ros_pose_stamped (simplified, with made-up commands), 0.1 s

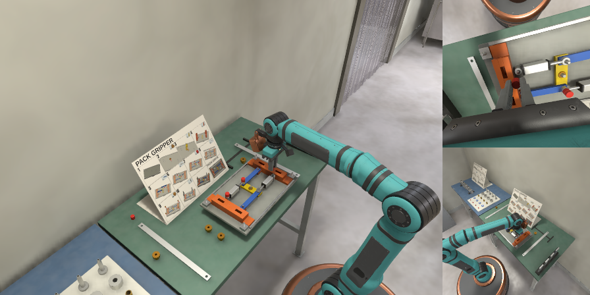R 511 -119 134, 0 0 -100, 1 100 0, 16. Base. Camera -21 850 1130, 50 -59 -63, -77 -63 -2
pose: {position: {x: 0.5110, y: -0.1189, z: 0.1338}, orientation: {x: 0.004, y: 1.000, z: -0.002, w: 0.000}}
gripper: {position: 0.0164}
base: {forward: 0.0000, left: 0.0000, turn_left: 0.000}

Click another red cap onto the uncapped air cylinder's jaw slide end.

pose: {position: {x: 0.4997, y: -0.1108, z: 0.1291}, orientation: {x: 0.004, y: 1.000, z: 0.000, w: -0.002}}
gripper: {position: 0.0072}
base: {forward: -0.0002, left: 0.0001, turn_left: 0.000}
